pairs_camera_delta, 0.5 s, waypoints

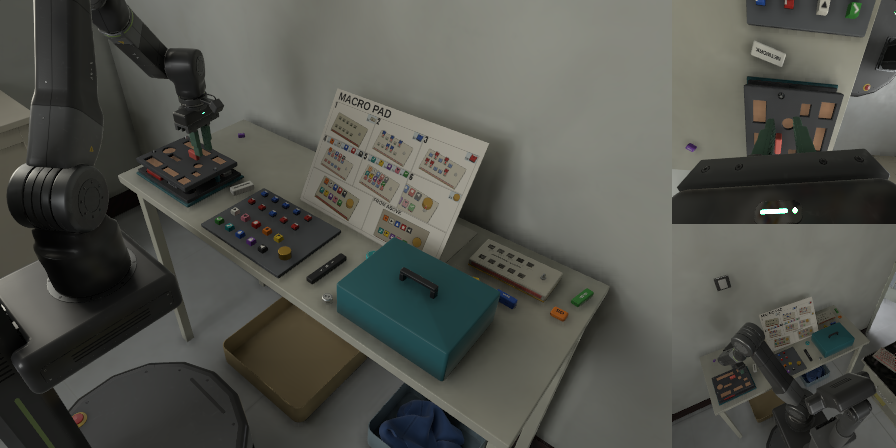R -352 -200 1297, 1 78 62, -52 53 -67, 25. Base. Camera 759, -1 -78 -62

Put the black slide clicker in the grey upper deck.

position x=+135 y=+102 z=-101 rotation rx=-0.1 ry=-24.6 rz=-19.5 grip=+9 | base forward=+0 left=+0 turn_left=+0.0
